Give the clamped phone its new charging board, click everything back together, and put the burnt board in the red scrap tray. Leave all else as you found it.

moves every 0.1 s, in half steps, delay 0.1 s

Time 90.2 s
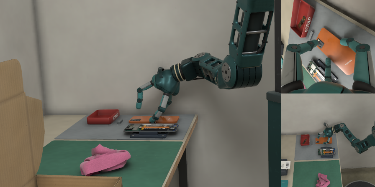C511 R502588632447584513581555480069t500463652i540523652m461523652e564546557

Ri485491497m514492497
Rt500503499i484491497m516491497
Rt500503500i483490496m517490496
Rt500503500i481489496m518490496
Rt500503499i480489495m519489495
Rt500503499i479488495m520488495
Rt500503499i478487494m522488494
Rt500503499i477487493m523487493
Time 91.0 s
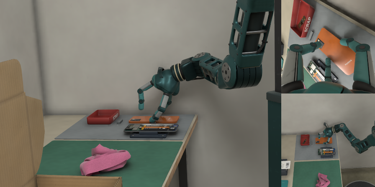C511 R502588632447584513581555480064t500471649i540523653m461523653e564546557

Rt500503499i476486493m524486493
Rt500503499i475485492m525486492
R500500500t500503499i473485492m526485492
R500490500i473484491m527485491
R498478501t500499500i475486493m524486493
R500464500t500497501i477487494m522487494
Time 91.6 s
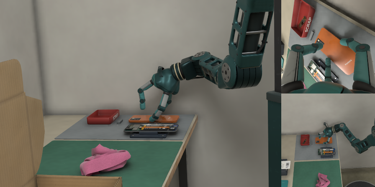C511 R502586632447584513581555480061t500475648i540523653m461523653e564546557

R499462498t500496501i479488494m521488494
R500468500t500496502i480488495m520489495
R500480500t500498501
Rt500502500i476486493m524486493
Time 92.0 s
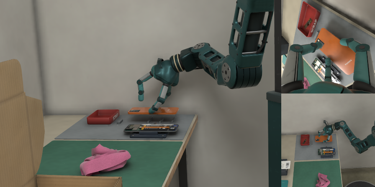C511 R502579632447584513581555480064t500470650i540523653m461523653e564546557

R500498500t500504499
Rt500503499
Rt500500499i477487493m522487493
Rt500488504i493496500m506496500
R500500492i492495500m507496500
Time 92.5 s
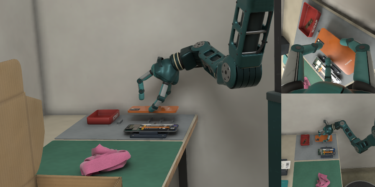C511 R502579632447584513581555480062t500473649i540523653m461523653e564546557

R497500476t500490503i491495499m509495499
R496500451i490494499m510494499
R494498427499500498500i489494498m511494498
R494498412i488493498m512493498
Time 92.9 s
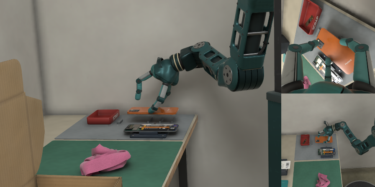C511 R501579625447584513581555480070t500461652i539523654m460523653e566549549

R493498404i487492497m513492498
R494502406i486492497m514492497
R493504410i485491497m516491497
R494508429498498501500i484491496m517490496
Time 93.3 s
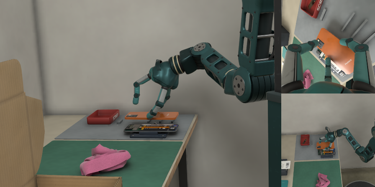C511 R500579605448584514582554480070t500461652i539523654m461523654e570552532

R496518457i483490496m518490496
R498518480i482489495m519489495
R500512494i481489495m520489495
Ri480488494m521488494
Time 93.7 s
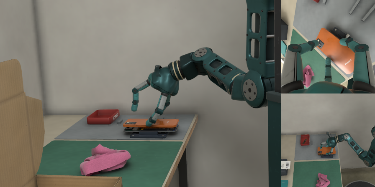C511 R499582597448584513582554480070t500461652i539523654m461523654e572552527

R501500502i478488494m522487494
Ri477487493m523487493
R500500500m524486492
R500502500i476486492m525486492
R500506500501502498500i475485491m526485491
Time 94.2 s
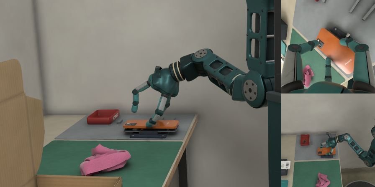C511 R499582597448584512582554480070t500461652i539523654m461523654e572552527

R500508500i474485491m527485491
R500506500500500500500i473484490m528484490
R500506500i472484489
R500506500i471483489m529483489
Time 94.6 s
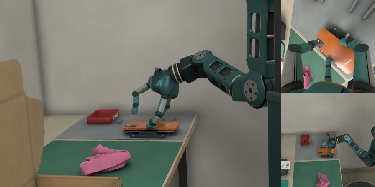C511 R499583597448585513582553480070t500461652i539523654m461523654e572552527

R500508500i470483488m530482488
R500510500i469482488m531482488
R500516500i468482487m532481487
R500522500i467481486m533481486
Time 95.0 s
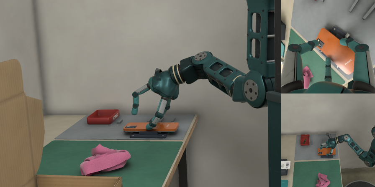C511 R499584597448584513582554480070t500461652i539523653m461523653e572552527

R500528500i466481486m534480486
R500532500i466480485m535480485
Ri465480485m536479485
Ri464479485
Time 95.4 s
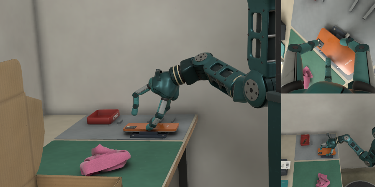C511 R499584597447584513582554480070t500461652i539523653m460523653e572552527

Ri463479485m537478485
Ri462478484m538478484
Rm539478484
Ri461478484
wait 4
R500520500
R500512500
R500504500
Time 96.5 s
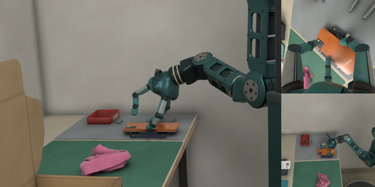C511 R499584597448584513582553480070t500461652i539523653m460523653e572552527

R502496499t500494500i466480486m535480486
R502494499t500488500i470483488m530483488
Rt500487500i473484489m528484489
Ri474485490m527485490
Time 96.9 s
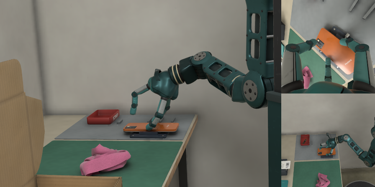C511 R499584597448585513582553480077t500451652i539523653m461523653e572553527

Ri475486490m525485490
Rt500499500i476486490m524486490
Ri477487491m523487491
Ri478487491m522487491
Ri479488492m521488492
Ri480489492
Ri481489493m520489493
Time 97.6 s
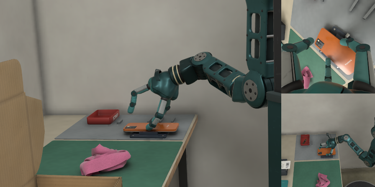C511 R499584597448584513582554480079t500448652i540523652m460523652e572552527

Ri482490494m519489494
Ri483490494m518490494
Ri484491495m517490495
Ri485491495m516491495
R502494499i486492496m515492495
Ri487493496m514492496
Ri489493497m513493496
Ri490494497m511494497
Ri491495498m510494497
Ri492495498m509495498
Ri493496498m508495498
Ri494496499m507496498
Ri495497499m506497499
Ri496498499m505497499
Ri497498499m504498499
Ri498499500m503498500
Ri499500500m502499500
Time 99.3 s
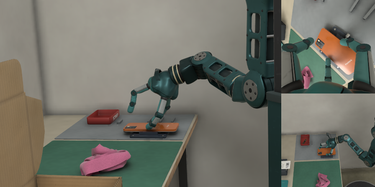C511 R499584597448584513582554480079t500448652i540523652m460523652e572552527

Ri501500500m501500500
Ri505503501m498501500
Ri506503501m494503501
Ri505503501m494504501
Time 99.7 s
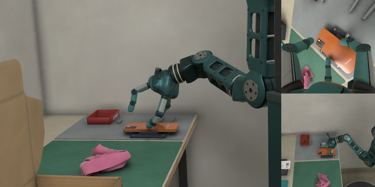C511 R499583597448584513582554480082t500448652i542524652m459524652e572552527

hold
hold
R500498500
R500486500
R501468498
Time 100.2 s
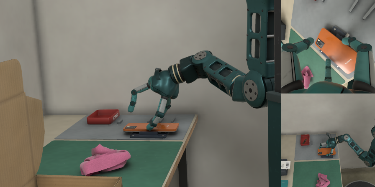C511 R499583597448585513582553480087t500448652i545526653m455526653e572552527

R507444490
R515426479
R524422468
R528428461
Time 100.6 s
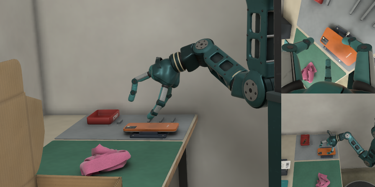C511 R501570594448584513582554480087t500448652i545526653m455526653e573552526

R524446466
R516464477
R507482490
R501494498
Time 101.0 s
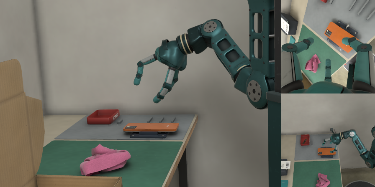C511 R506560588448584513582554480087t500448652i545526653m455526653e574552524

hold
hold
hold
hold
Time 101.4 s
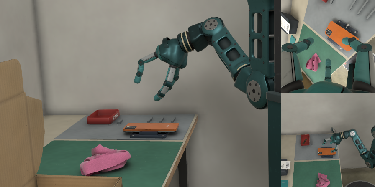C511 R506560588448585513582553480087t500448652i545526653m455526653e574552524

hold
hold
hold
hold
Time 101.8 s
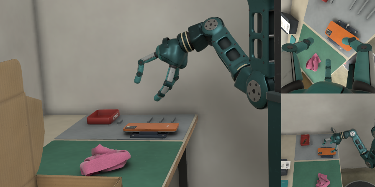C511 R506560588448585513582553480087t500448652i545526653m455526653e574552524

hold
hold
hold
hold
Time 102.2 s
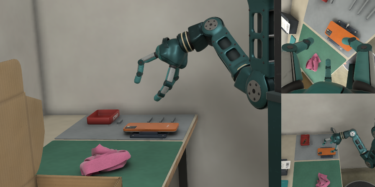C511 R506560588448585513582553480087t500448652i545526653m455526653e574552524

done
